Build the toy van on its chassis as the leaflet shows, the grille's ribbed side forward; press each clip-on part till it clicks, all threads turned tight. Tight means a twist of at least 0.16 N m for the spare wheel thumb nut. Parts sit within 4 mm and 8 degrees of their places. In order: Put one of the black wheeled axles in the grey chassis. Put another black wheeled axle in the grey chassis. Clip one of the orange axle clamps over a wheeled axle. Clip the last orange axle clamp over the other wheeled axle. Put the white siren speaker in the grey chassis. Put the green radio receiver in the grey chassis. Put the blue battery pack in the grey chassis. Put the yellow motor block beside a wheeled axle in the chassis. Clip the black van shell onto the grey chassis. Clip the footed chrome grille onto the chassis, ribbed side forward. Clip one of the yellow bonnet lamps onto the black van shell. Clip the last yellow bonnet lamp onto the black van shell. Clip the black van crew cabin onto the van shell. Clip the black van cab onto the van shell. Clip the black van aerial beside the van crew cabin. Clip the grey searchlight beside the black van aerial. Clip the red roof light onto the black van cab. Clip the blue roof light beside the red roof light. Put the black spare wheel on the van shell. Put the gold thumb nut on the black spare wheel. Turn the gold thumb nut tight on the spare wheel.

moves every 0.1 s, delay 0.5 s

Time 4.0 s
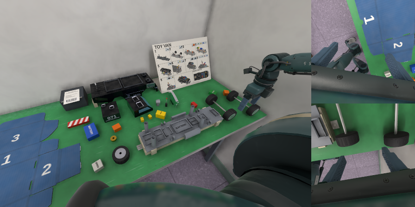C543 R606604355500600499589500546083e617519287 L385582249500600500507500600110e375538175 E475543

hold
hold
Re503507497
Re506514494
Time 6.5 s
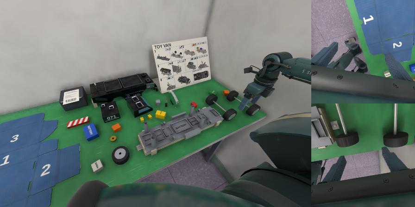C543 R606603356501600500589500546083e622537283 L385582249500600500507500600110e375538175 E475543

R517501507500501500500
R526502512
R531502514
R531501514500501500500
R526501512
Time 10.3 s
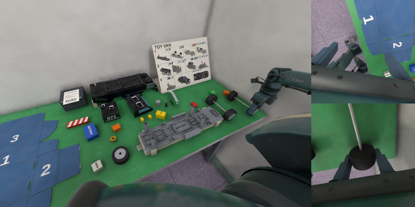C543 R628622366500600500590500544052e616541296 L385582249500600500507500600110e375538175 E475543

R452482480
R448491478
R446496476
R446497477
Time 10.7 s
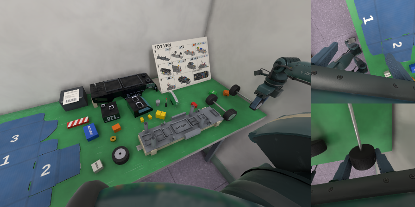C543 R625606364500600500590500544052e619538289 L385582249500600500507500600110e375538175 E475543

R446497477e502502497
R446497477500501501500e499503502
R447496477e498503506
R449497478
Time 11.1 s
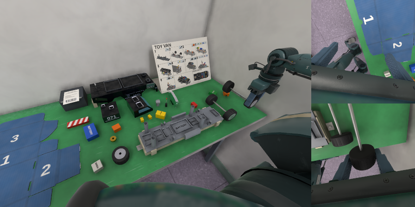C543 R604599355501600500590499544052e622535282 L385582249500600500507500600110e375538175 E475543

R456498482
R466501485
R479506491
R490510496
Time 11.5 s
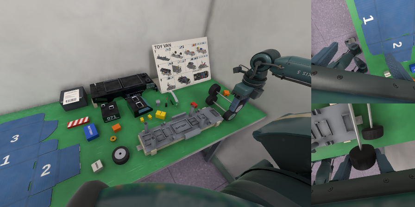C543 R582597345501600500590499543052e622536282 L385582249500600500507500600110e375538175 E475543

R498508499
R500503499
hold
hold
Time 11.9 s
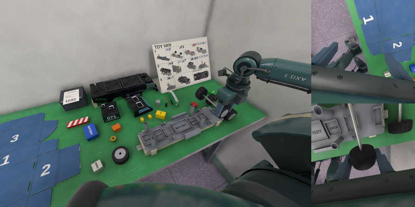C543 R566597337501600500590499543052e620537287 L385582249500600500507500600110e375538175 E475543

R501507498500500501500
R501514496500501501500
R501520496500501501500
R500521499
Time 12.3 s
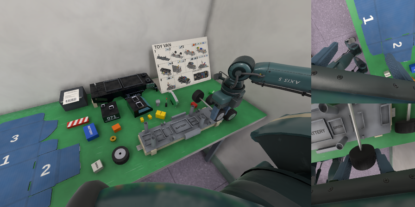C543 R564600336501600499590499543052e620537288 L385582249500600500507500600110e375538175 E475543

R500518500
R500513500
R500507500
hold
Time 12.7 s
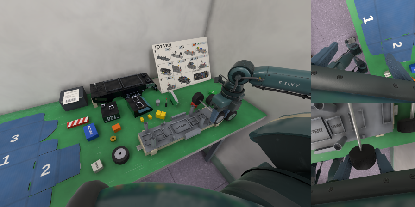C543 R565605335500600499591501542052e620537287 L385582249500600500507500600110e375538175 E475543

hold
hold
R500507500
R501515500
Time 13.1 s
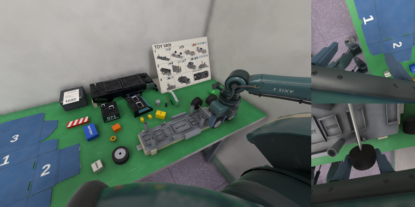C543 R565611335500600499591501542052e620537288 L385582249500600500507500600110e375538175 E475543

R501517500
R500515500
R500513500
R500511500
R500506500
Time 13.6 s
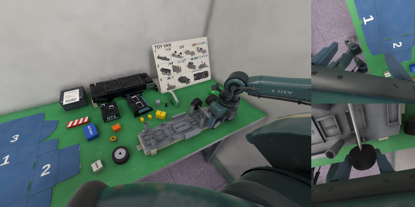C543 R565614335500600499591501542052e620538289 L385582249500600500507500600110e375538175 E475543

hold
hold
R500501500500499500520
hold
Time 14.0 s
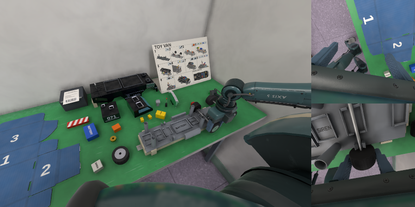C543 R565620335499600499591501542052e619539290 L385582249500600500507500600110e375538175 E475543

hold
hold
hold
hold
R500494500
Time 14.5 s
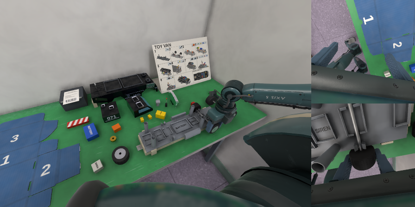C543 R565620335499600499590501543057e619539291 L385582249500600500507500600110e375538175 E475543

R500485500
R500473500
R500461500500501500500
R500452502
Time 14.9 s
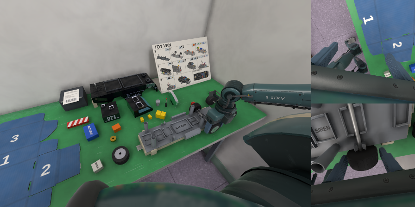C543 R565620335499600499590501543072e619539290 L385582249500600500507500600110e375538175 E475543

R500448504
R504461515499500500511
R510485533
R513505547
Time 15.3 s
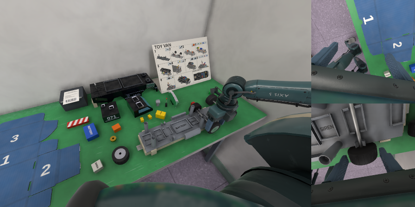C543 R565612335499600499590501543072e620537288 L385582249500600500507500600110e375538175 E475543

R514514550500500499500
R515517550
R515517551e483509529
R515517550e480507529
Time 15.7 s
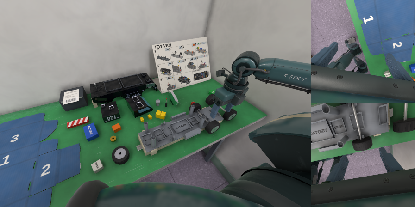C542 R566594340499600499591501542081e619537289 L385582249500600500507500600110e375538176 E475543

R514516548
R512515543
R510513536
R508510528
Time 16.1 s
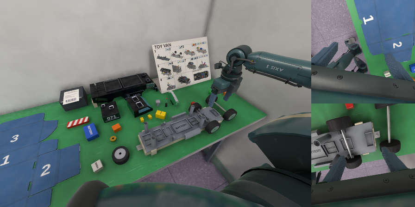C543 R572600361500600498591501542083e613541301 L385582249500600500507500600110e375538175 E475543

R506507519
R504504511
hold
R501500501500500499500
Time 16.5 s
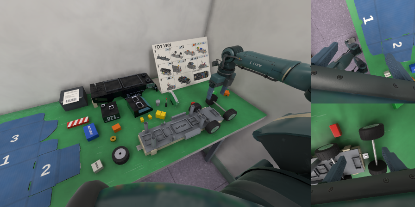C543 R577606380499600498591501542083e603545312 L385582249500600500507500600110e375538175 E475543

hold
hold
R500510501
R500520501
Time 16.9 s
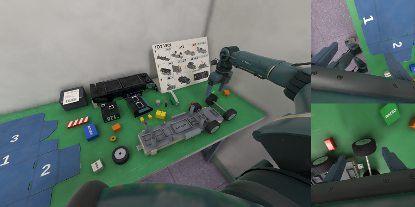C543 R579608387500600499591501542083e599546316 L385582249500600500507500600110e375538175 E475543

R500527500
R500527500
R501522500
R501516500
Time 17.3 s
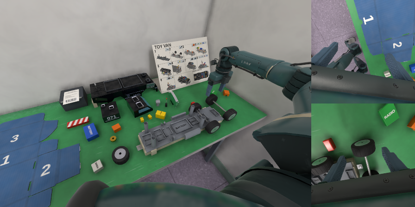C543 R579609387500600499591500542083e598546316 L385582249500600500507500600110e375538175 E475543

R500508500
hold
hold
R500500500500500500467
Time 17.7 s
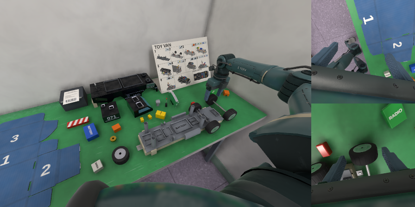C543 R579620387500600499591500542083e597550317 L385582249500600500507500600110e375538175 E475543

hold
hold
hold
hold
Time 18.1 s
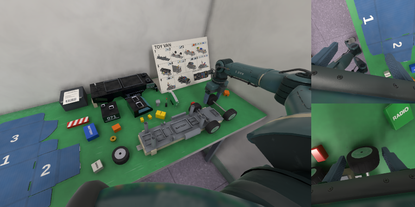C543 R579623388500600499591500542083e596551317 L385582249500600500507500600110e375538175 E475543

hold
hold
hold
R500488500
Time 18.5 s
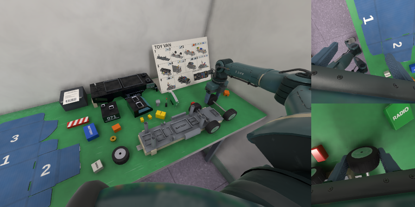C543 R579623388500600499591500542063e596551317 L385582249500600500507500600110e375538175 E475543

R500474500
R498459499
R493450496
R481450490
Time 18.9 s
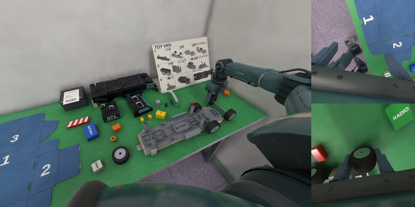C543 R579623388500600499591500542051e596551317 L385582249500600500507500600110e375538175 E475543

R468458483
R457472476
R450484472
R447490471
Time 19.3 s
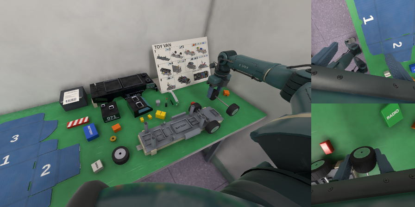C543 R578607387500600499591500542052e599546316 L385582249500600500507500600110e375538175 E475543

R446491471e493496507
R445492471
R445492470
R446492470
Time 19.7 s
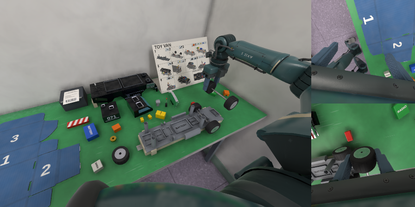C543 R562594377501600499591500543052e601543314 L385582249500600500507500600110e375538175 E475543

R447492470500500501500
R447492470
R448494471
R454502475
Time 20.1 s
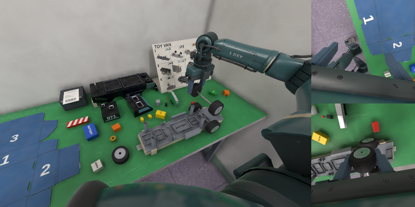C543 R539590365501600499591499542052e596542318 L385581249500600500507500600110e375538175 E475543

R463512479
R475522485
R484528491
R493533496
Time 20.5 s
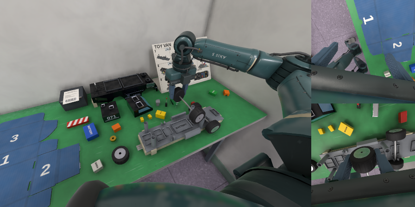C543 R517587352501600499591500542052e586542325 L385581249500600500507500600110e375538175 E475543

R498533499e499509499
R500526500
R500518500
R500510500
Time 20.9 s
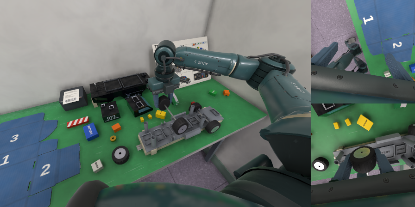C543 R505595345501600499591500542051e578546329 L385581249500600500507500600110e375538175 E475543

hold
hold
hold
hold
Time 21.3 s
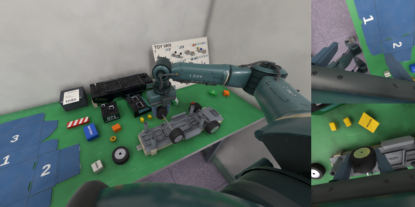C543 R504607345501600499591500542051e577550328 L385582249500600500507500600110e375538175 E475543

R500506500
R501514500499499500500
R501519500
R501519500
R500517500
R500516500
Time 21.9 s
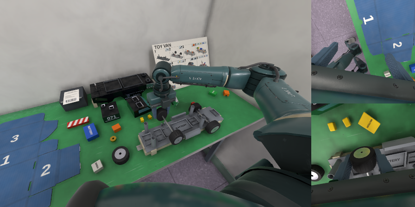C543 R505609345500600499591500542051e577551328 L385582249500600500507500600110e375538175 E475543

R500513500
R500510499
R500505500
hold
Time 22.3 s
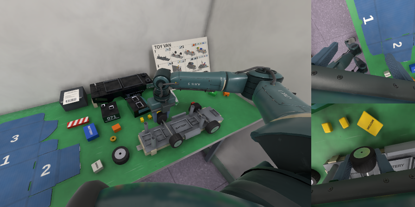C543 R505617345500600498590500543051e577554328 L385582249500600500507500600110e375538175 E475543

hold
R500501500500500500520
hold
hold
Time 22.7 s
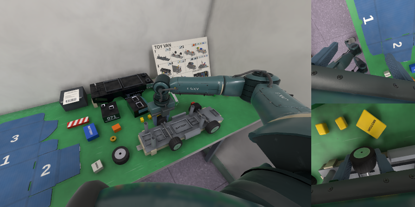C543 R505621345500600498590500543052e577556327 L385582249500600500507500600110e375538175 E475543

hold
hold
hold
R500493500
R500482500
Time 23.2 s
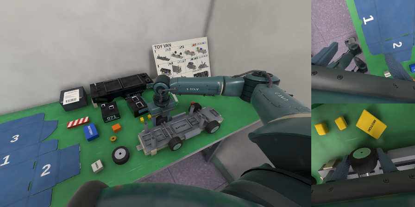C543 R505621345500600498590500543069e577556327 L385582249500600500507500600110e375538175 E475543

R500468500
R500455500
R490455500
R472470497500498500500
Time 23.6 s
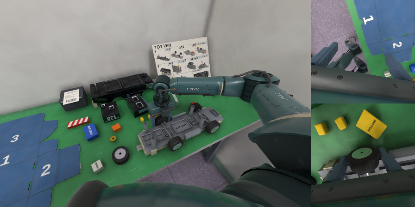C543 R505621345501600498590500543071e577556327 L385582249500600500507500600110e375538175 E475543

R455490495500496500485
R446507495500495500500
R443516495500494500500e444505509
R443520494500493500500
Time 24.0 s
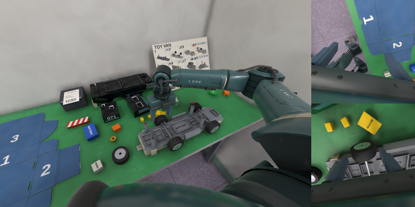C543 R504606345500600498590500543071e576550329 L385582249500600500507500600110e375538175 E475543

R443519494501492500500
R444519494501493500500
R449518495500494501500
R457517496500496501500
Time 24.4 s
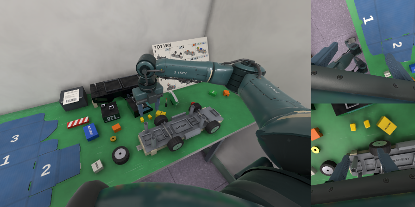C543 R485603343501600498588500548056e556551333 L385582249500600500507500600110e375538175 E475543

R470515498501497501500
R485515499
R496513500
hold
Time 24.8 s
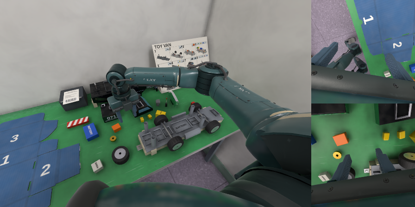C543 R462611340501600498582500557056e533553332 L385581249500600500507500600110e375538175 E475543

hold
hold
R500509501
R500517500
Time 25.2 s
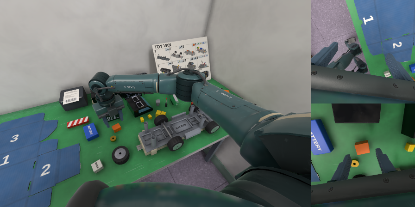C543 R451617339501600499580500560056e525556329 L385581249500600500507500600110e375538175 E475543

R500519500
R500514500
R500508500
hold
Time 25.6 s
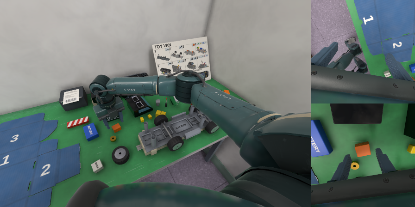C543 R451619339500600499580500560056e525557329 L385581249500600500507500600110e375538175 E475543

hold
R500500500500500500460
R500500500500500500460
R500500500500500500460
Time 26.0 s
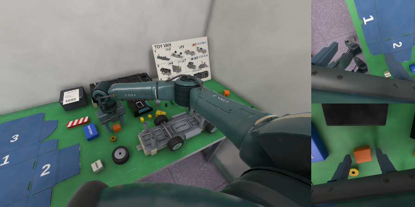C543 R451625339500600499580500560056e524560327 L385581249500600500507500600110e375538175 E475543

R500500500500500500460
R500500500500500500464
hold
hold
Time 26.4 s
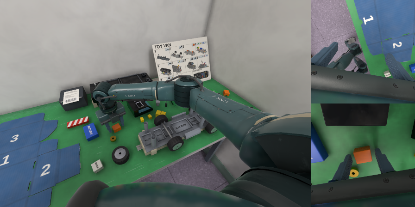C543 R451625339500600499580500560044e524560327 L385581249500600500507500600110e375538175 E475543

hold
R500489500
R500476500
R502461501
R506452501
R519451502499496500500
R534459503499492499500
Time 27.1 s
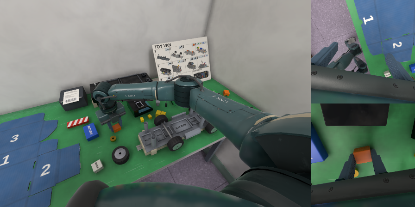C543 R451625339500600499580500560035e524559328 L385581249500600500507500600110e375538175 E475543

R547473505500487500500
R555485506500482500500
R559492507499479499500
R559495507499477499500
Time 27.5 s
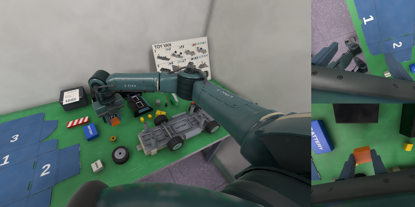C543 R453608339500600499580500560035e529550331 L385581249500600500507500600110e375538175 E475543

R559496506499475500500
R559495506499474500500
R559494506500474499500
R559495507500473499500
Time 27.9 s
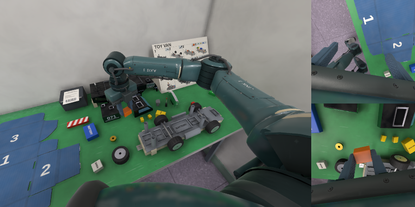C543 R473597342500600499565501576035e551547334 L385581249500600500507500600110e375538175 E475543

R559495506500473500500
R559495506499474500500
R559494507500475499500
R559494507500476499500
